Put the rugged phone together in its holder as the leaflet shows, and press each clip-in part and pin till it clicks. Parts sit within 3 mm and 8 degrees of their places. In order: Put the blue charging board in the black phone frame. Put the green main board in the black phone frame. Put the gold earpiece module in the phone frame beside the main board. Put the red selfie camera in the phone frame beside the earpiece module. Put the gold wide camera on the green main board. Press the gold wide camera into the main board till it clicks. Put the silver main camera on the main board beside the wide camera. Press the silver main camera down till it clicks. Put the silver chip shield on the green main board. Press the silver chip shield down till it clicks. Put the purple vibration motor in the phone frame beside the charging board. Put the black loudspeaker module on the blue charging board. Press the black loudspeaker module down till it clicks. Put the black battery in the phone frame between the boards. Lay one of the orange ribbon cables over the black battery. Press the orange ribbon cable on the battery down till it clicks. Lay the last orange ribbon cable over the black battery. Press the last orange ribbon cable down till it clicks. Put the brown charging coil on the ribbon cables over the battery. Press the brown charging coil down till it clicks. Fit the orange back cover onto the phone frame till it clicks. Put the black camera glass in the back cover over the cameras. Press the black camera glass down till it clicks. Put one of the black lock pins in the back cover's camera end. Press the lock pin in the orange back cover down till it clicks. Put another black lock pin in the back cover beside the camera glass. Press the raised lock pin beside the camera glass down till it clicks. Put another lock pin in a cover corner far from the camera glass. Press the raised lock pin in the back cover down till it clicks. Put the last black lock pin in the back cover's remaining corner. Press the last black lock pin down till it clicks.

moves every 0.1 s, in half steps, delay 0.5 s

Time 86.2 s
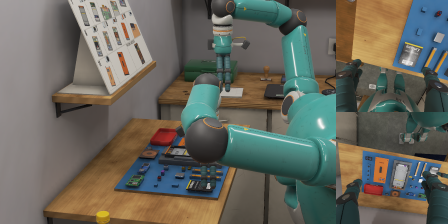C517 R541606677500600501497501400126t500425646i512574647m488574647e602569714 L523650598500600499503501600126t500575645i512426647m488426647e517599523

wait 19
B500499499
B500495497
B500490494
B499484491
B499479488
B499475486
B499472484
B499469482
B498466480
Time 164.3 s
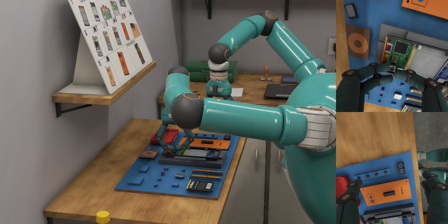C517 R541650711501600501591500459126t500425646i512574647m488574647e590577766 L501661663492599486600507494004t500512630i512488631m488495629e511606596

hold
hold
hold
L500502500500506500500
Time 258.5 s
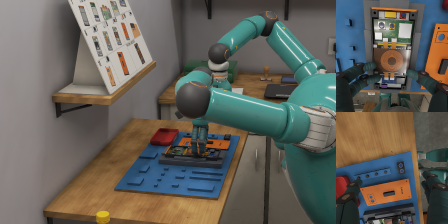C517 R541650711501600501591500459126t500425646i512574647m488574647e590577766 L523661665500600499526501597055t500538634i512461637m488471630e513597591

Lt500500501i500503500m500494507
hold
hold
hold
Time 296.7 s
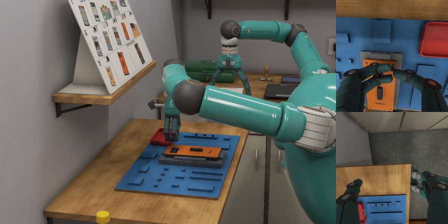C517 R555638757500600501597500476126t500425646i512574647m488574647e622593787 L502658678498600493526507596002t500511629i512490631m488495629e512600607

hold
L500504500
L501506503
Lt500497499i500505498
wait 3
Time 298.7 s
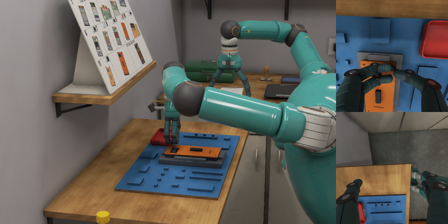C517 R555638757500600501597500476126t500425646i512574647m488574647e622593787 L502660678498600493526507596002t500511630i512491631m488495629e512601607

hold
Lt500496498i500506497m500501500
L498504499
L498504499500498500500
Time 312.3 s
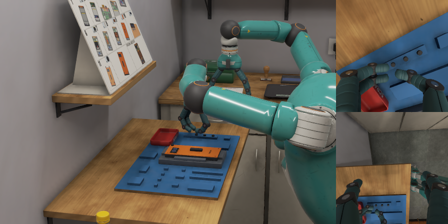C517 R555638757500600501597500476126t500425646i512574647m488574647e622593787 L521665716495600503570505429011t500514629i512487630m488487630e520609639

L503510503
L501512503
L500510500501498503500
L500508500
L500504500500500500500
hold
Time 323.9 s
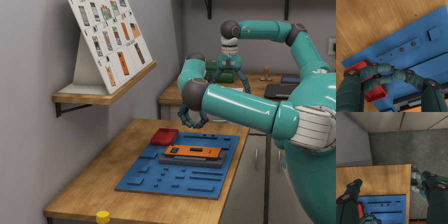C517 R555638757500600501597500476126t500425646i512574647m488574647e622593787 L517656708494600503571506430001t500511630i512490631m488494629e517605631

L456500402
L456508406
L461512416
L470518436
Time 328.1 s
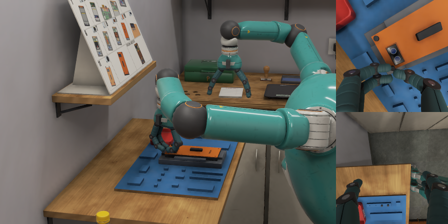C517 R555638757500600501597500476126t500425646i512574647m488574647e622593787 L495660662496600503571505430001t500511631i512490630m488494629e511609586

hold
L498502499t500495497i500505498m500501500
hold
L498504499
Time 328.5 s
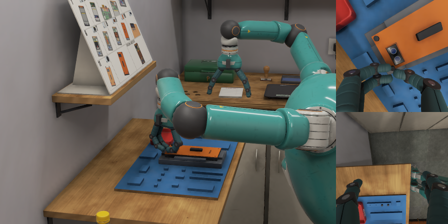C517 R555638757500600501597500476126t500425646i512574647m488574647e622593787 L495661662496600504571505430001t500511631i512490630m488494629e511609586

hold
L500506500
hold
hold
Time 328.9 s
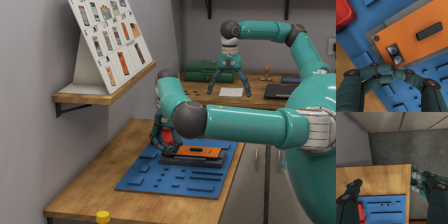C517 R555638757500600501597500476126t500425646i512574647m488574647e622593787 L495661662496600504571505430001t500511630i512490630m488495629e511609586

hold
hold
hold
hold
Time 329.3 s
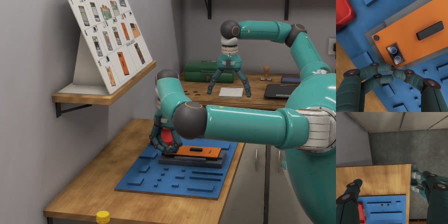C517 R555638756500600501597500476126t500425646i512574647m488574647e622593787 L495661662496600504571505430001t500511630i512490630m488495629e511609586

L499506502t500495496m500501500
hold
L499508502
Li500506498
L499508502
hold
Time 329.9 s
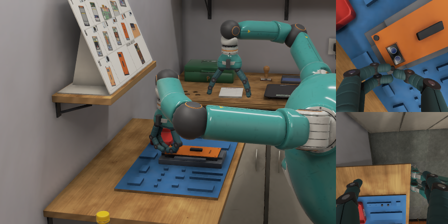C517 R555638756500600501597500476126t500425646i512574647m488574647e622593787 L495661662496600504571505430001t500510630i512490630m488496629e511609586

L500508500
hold
hold
Lt500497500i500507497
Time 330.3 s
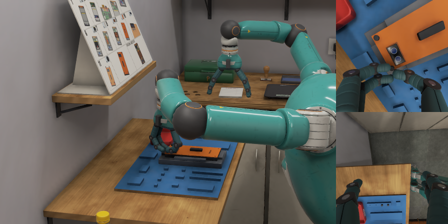C517 R555638756500600501597500476126t500425646i512574647m488574647e622593787 L495661662496600504571506430000t500510628i512489631m488496629e511609586

hold
hold
hold
L503504499t500497499i500506498
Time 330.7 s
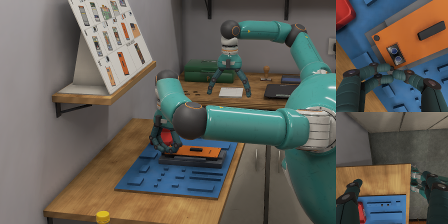C517 R555638757500600501597500476126t500425646i512574647m488574647e622593787 L495661662496600504571506430000t500510628i512489631m488496629e511609586

hold
Li500505498
hold
hold
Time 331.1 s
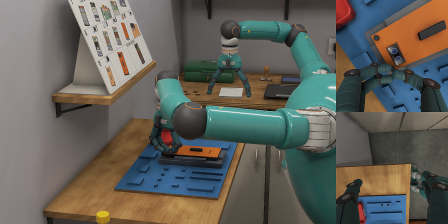C517 R555638757500600501597500476126t500425646i512574647m488574647e622593787 L495662662496600504571505430000t500509629i512491630m488496629e511609586

hold
Lt500496498i500505498m500501499
L501506503t500495498
L501508503i500506498m500502499
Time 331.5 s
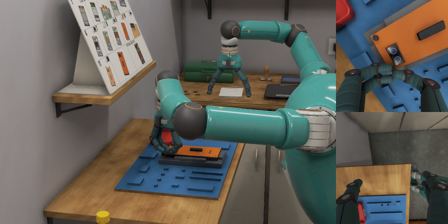C517 R555638757500600501597500476126t500425646i512574647m488574647e622593787 L495662662496600504571505430000t500509629i512492630m488496629e511609586

hold
L500508500
L500510500
hold
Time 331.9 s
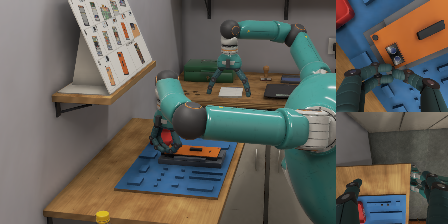C517 R555638756500600501597500476126t500425646i512574647m488574647e622593787 L495662662496600504571505430000t500509629i512492630m488497628e511609586

hold
hold
hold
hold
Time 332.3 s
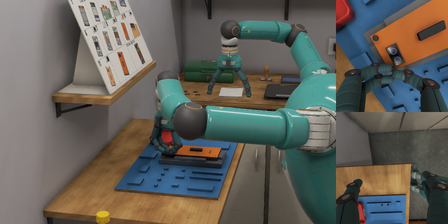C517 R555638756500600501597500476126t500425646i512574647m488574647e622593787 L495662662496600504571506430000t500509629i512492630m488498628e511610586

L499510502
Lt500495498i500507497
L499512502
L499514502
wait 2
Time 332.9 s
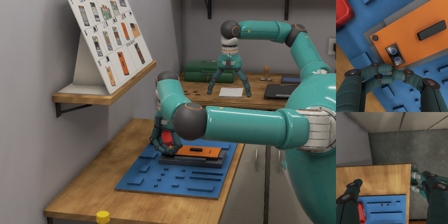C517 R555638756500600501597500476126t500425646i512574647m488574647e622593787 L495662662496600504571506430000t500508628i512492630m488498628e511610586

hold
hold
hold
L501512498
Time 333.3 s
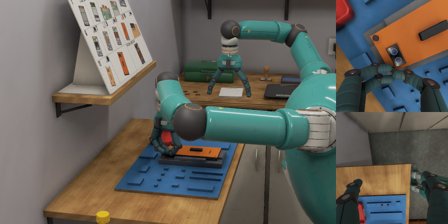C517 R555638756500600501597500476126t500425646i512574647m488574647e622593787 L495663662496600504571506430000t500508628i512492629m488498628e511610586

L501514498i500508497
L501516498m500501499
L501518498
L501520498
L501522498
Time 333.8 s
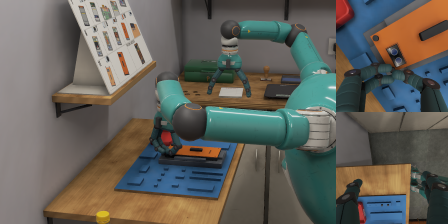C517 R555638757500600501597500476126t500425646i512574647m488574647e622593787 L495663662496600504571506430000t500508628i512491629m488498628e511610586

L501524498t500495498i500507498
L501526498
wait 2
L501520498
L501514498
L501508498
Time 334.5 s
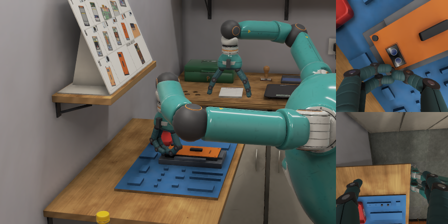C517 R555638756500600501597500476126t500425646i512574647m488574647e622593787 L495663662496600505571506430000t500507626i512491628m488498627e511610586

L501504498
L501500498
L501496498
hold
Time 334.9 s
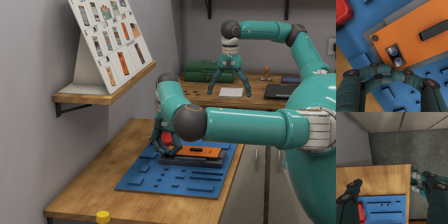C517 R555638757500600501597500476126t500425646i512574647m488574647e622593787 L495663662496600505571506430000t500507626i512491628m488498627e511610586

L500498500
hold
Lt500496498i500507497m500500501
Lt500498499i500505498m500498501
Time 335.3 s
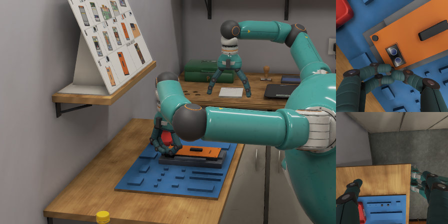C517 R555638757500600501597500476126t500425646i512574647m488574647e622593787 L495662662496600504571505430000t500507627i512491630m488498628e511610586

Lm500498501
hold
hold
L500504500t500496497i500506497m500502499
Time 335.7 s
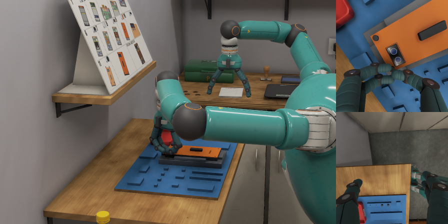C517 R555638757500600501597500476126t500425646i512574647m488574647e622593787 L495662662496600503571505430000t500508628i512491630m488498628e511610586

L500506500
Lt500499499i500502499m500501499
Lt500501500i500499500m500498500
Lt500503501i500498500m500496501
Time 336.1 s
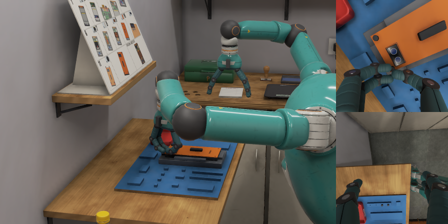C517 R555638757500600501597500476126t500425646i512574647m488574647e622593787 L495662662496600503571505430000t500508628i512491630m488496629e511610586

Lt500504501i500497500m500495501
Lt500505500i500496500m500495500
Lt500509501i500492500m500490501
Li500494500
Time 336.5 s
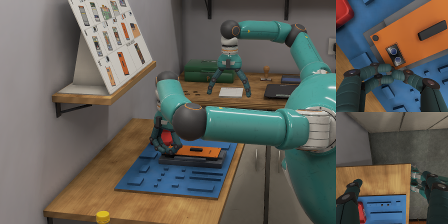C517 R555638757500600501597500476126t500425646i512574647m488574647e622593787 L495662662496600504571505430000t500508628i512490630m488497628e511610586

Lt500506501i500497500
Lt500504502m500497501
Lt500503502
L501498498t500503502
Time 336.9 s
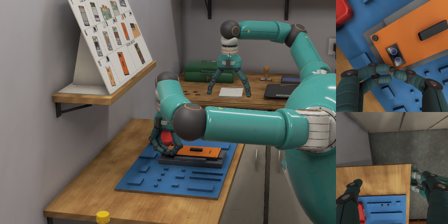C517 R555638757500600501597500476126t500425646i512574647m488574647e622593787 L495663662496600503571505430012t500515628i512484630m488488629e511610586

L501496498
L500494500t500501501
L499490502t500498500
L500490500
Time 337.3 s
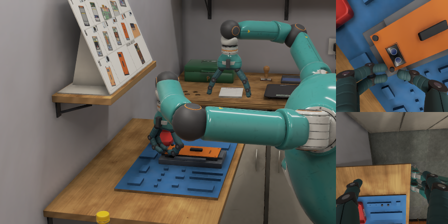C517 R555638757500600501597500476126t500425646i512574647m488574647e622593787 L495663662496600503571505430019t500519629i512482630m488484630e511610586

L500492500
hold
hold
hold
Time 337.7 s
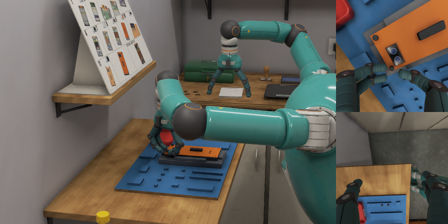C517 R555638757500600501597500476126t500425646i512574647m488574647e622593787 L495661662496600503571505430020t500520630i512482630m488484631e511609586

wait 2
L498488506498500499500
L496480513497500497500
L492492518495500494500
L491510520494500494500
L494512513
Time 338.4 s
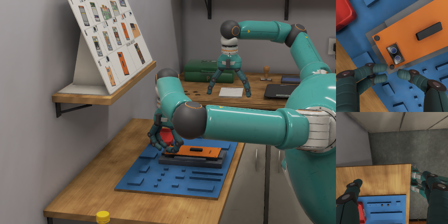C517 R555638757500600501597500476126t500425646i512574647m488574647e622593787 L495660662496600503571505430019t500519630i512482630m488484631e511609586

L498506506
L500510500
L501520498
L501522498
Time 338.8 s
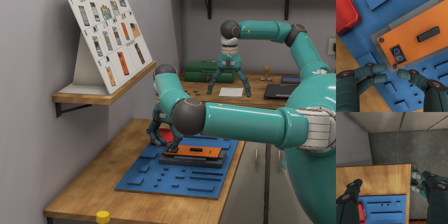C517 R555638757500600501597500476126t500425646i512574647m488574647e622593787 L494659665499600500571500430019t500519630i512482630m488484631e510608592

L500524500
L498524499
L498520499
Lt500502504
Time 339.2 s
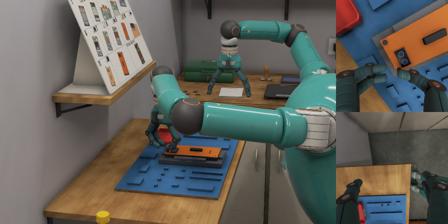C517 R555638756500600501597500476126t500425646i512574647m488574647e622593787 L494660666500600499571500429018t500518629i512482630m488484631e510609593

Lt500502505e500498500
L497518501t500503506
Lt500504507
hold
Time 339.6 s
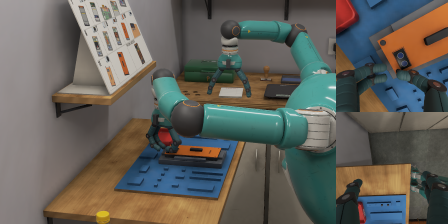C517 R555638756500600501597500476126t500425646i512574647m488574647e622593787 L494662666500600499571500429017t500516626i512482630m488484631e510610593

Lt500505508
Lt500505508
L497510501t500506508
L497496501m500501500
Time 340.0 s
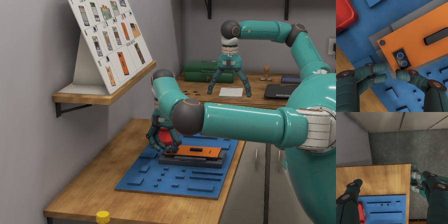C517 R555638756500600501597500476126t500425646i512574647m488574647e622593787 L494662666500600499571500429016t500516626i512482630m488484631e510609593

L501486509500490500500t500503502
L513476519499476502500t500495496i500505498m500505498
L527474534499458502500t500486490i500511496m500510495
L537478549499442502500t500483489i500514494m500513493
L544488560499428502500t500502502i500500502m500498502
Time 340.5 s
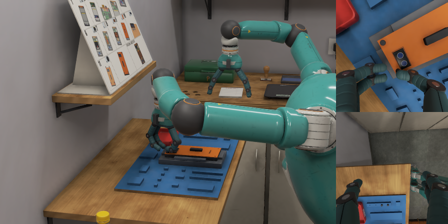C517 R555638756500600501597500476126t500425646i512574647m488574647e622593787 L494661666500600499571500429017t500517629i512482630m488484631e510608593

L550492568499418502500
L554496569499414502500
L554498569499414502500
L553504571499414502500t500501501
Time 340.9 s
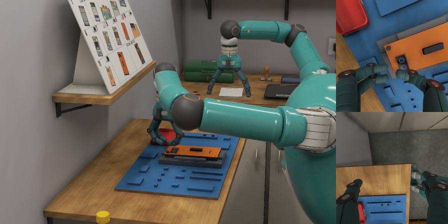C517 R555638756500600501597500476126t500425646i512574647m488574647e622593787 L498657671499600499585500448003t500510625i512489628m488490627e511605600

L553506571499412502500e521484572
L554508569499412502500
L552512569499414504500
L550518566499418504500
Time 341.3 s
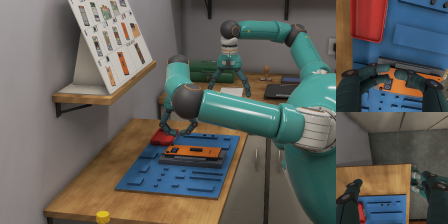C517 R555638757500600501597500476126t500425646i512574647m488574647e622593787 L508655685498600497600502505010t500514629i512488630m488487630e513602614

L547518563501422504500
L538524552501436504500
L528528538501452503500
L516528522499472502500
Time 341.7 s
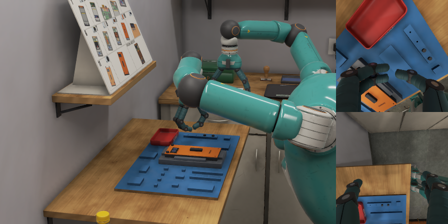C517 R555638757500600501597500476126t500425646i512574647m488574647e622593787 L521657702498600495571505570011t500515629i512487630m488487630e518600630

L506520508500488500500
L502512501
L498508499
hold
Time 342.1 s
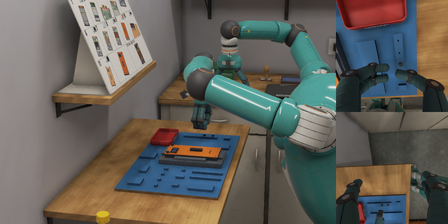C517 R555638757500600501597500476126t500425646i512574647m488574647e622593787 L529661713497600494534507594011t500515629i512487630m488487630e524601642

L500502500
hold
hold
hold
